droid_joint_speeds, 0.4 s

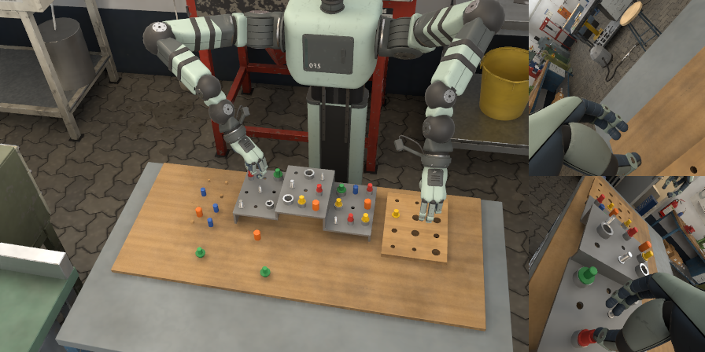R joints 112 62 58 126 39 0 -88, 410 -163 956, 0 -2 -100, 49 87 -2, 25, tips 12 21 104, 20 58 105, 6 58 105, -8 34 55. L joints 142 37 24 101 34 -1 -28, 571 302 1052, 0 -1 -100, -100 -9 0, 26, tips 12 -19 104, 20 -58 105, 5 -59 105, -8 -34 55. Torso joints 773. Base. Camera 1514 213 2103, -67 -21 -71, -23 97 -7

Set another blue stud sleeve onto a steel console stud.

[0.17, 0.34, -0.08, -0.13, 0.14, -0.23, -0.21, 0.69, 0.000, -0.003, 0.000, 0.000, 0.000, 0.000, 0.000, 0.000, 0.000, 0.000, 0.000, 0.000, 0.02, 0.01, -0.01, 0.03, 0.00, 0.01, 0.00, 0.67, 0.000, 0.000, 0.000, 0.000, 0.000, 0.000, 0.000, 0.000, 0.000, 0.000, 0.000, 0.000, 0.001, 0.000, 0.000, 0.000]
